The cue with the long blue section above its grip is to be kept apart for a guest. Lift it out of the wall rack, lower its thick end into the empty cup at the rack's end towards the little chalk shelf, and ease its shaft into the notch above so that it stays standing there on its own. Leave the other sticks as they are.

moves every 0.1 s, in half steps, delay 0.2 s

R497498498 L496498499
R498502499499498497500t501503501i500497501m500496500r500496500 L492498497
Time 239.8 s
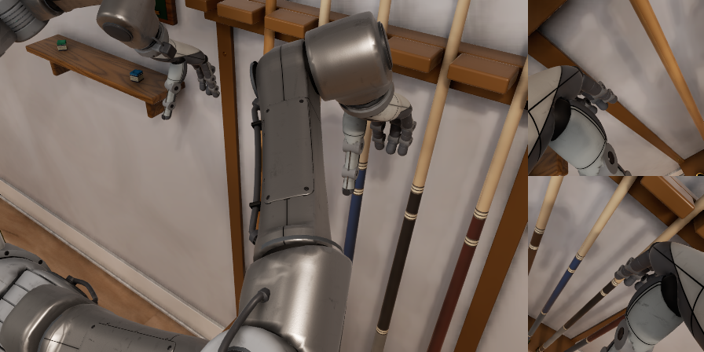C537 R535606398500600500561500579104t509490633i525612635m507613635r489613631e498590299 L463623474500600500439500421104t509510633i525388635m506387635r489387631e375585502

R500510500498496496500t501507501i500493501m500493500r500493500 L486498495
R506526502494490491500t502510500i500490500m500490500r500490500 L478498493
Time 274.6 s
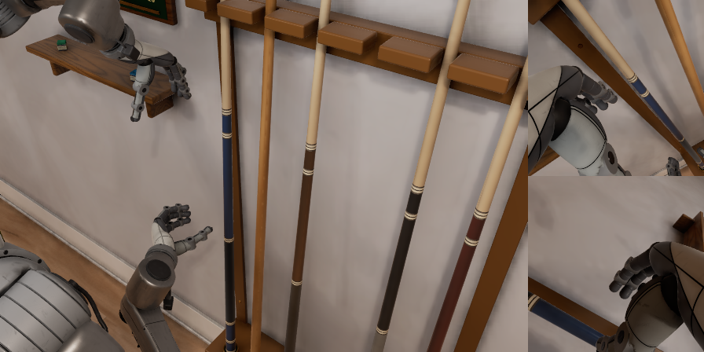C537 R458701470568516572427504568058t513514634i525588635m507588635r488588631e475714342 L448623473500600500439500421104t509510633i525388635m506387635r489387631e365584506

hold
hold
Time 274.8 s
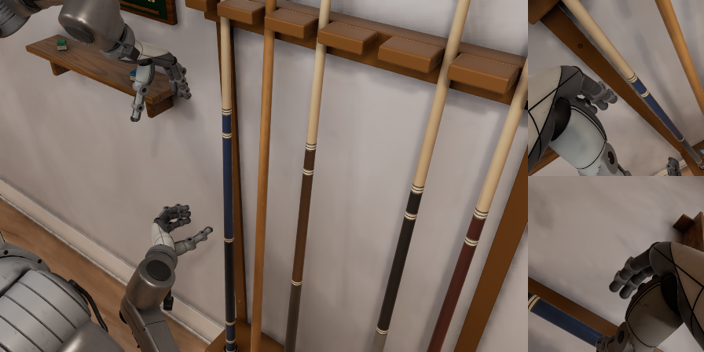C537 R458702470568516572427503568058t513514634i525588635m507588635r488588631e475714342 L448623473500600500439500421104t509510633i525388635m506387635r489387631e365584506

hold
hold
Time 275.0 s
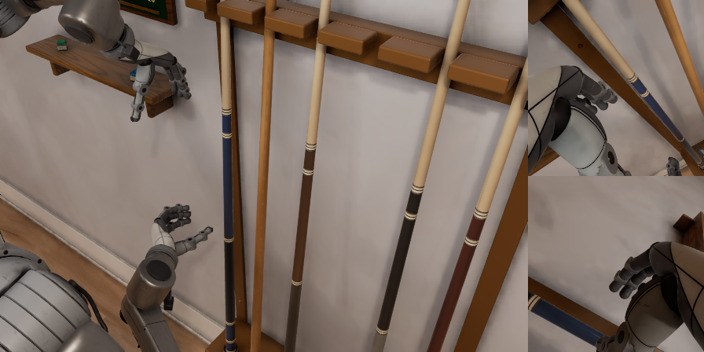C537 R458702470568516572427503568058t513514634i525588635m507588635r488588631e475714342 L448623473500600500439500421104t509510633i525388635m506387635r489387631e365584506

hold
hold
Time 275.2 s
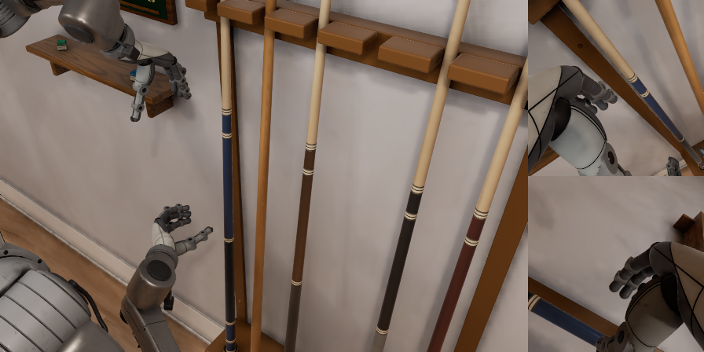C537 R458702470568516572427503568058t513514634i525588635m507588635r488588631e475714342 L448623473500600500439500421104t509510633i525388635m506387635r489387631e365584506

hold
hold
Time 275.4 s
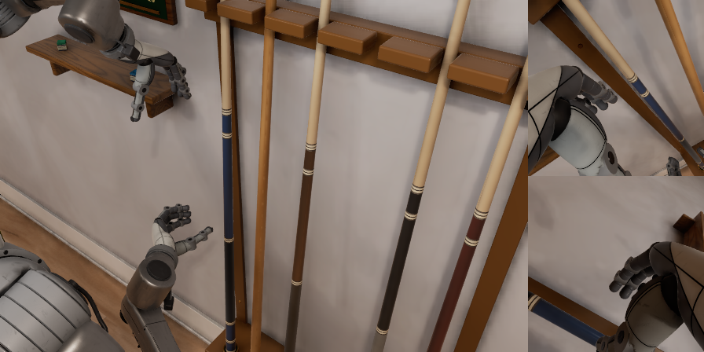C537 R458702470568516572427503568058t513514634i525588635m507588635r488588631e475714342 L448623473500600500439500421104t509510633i525388635m506387635r489387631e365584506

hold
hold
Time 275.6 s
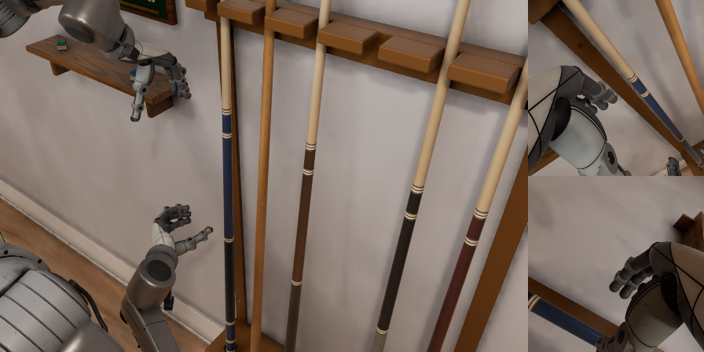C537 R458702470568516572427503568058t513514634i525588635m507588635r488588631e475714342 L448623473500600500439500421104t509510633i525388635m506387635r489387631e365584506

done
